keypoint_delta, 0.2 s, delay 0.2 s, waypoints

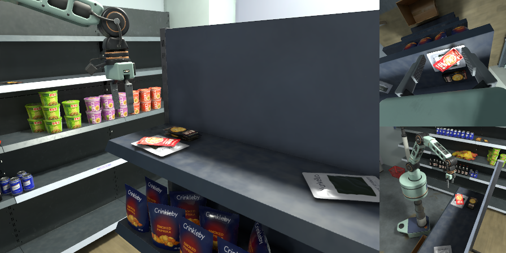R -198 167 754, 3 100 -1, -65 3 76, 76. Camera 322, -1 29 96, 100 2 0

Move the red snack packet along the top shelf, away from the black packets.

R552546555450500474571498521
